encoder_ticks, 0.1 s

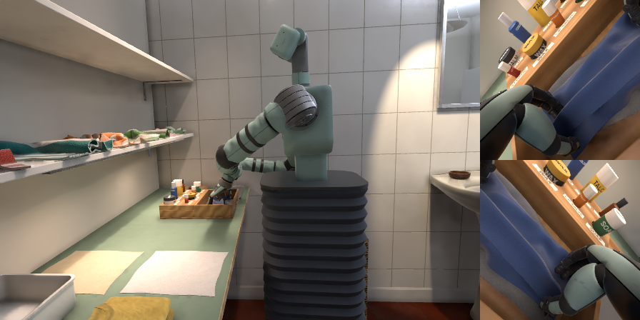R joints -2 26 1 106 50 -85 27, 384 -345 29, -14 -1 -99, 99 5 -14, 40, tips 13 13 105, 18 66 105, 3 65 105. L joints 64 -8 -88 63 58 -91 126, 374 -158 29, -14 -1 -99, -99 -5 14, 39, tips 12 -14 104, 18 -66 105, 4 -65 105. Torso joints 343. Base. Camera 77 1150 438, 14 -98 -14, -99 -14 -4
2021,2347,2060,3255,2615,1085,2358,40,13,13,105,18,66,105,3,65,105,2776,1955,1052,2767,2712,1009,3479,39,12,-14,104,18,-66,105,4,-65,105,343,0,0,2048

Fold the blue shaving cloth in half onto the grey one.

2021,2349,2062,3260,2617,1084,2360,42,13,13,105,18,67,105,3,69,106,2778,1957,1054,2772,2712,1003,3483,42,12,-14,104,19,-68,105,4,-67,106,342,0,0,2048
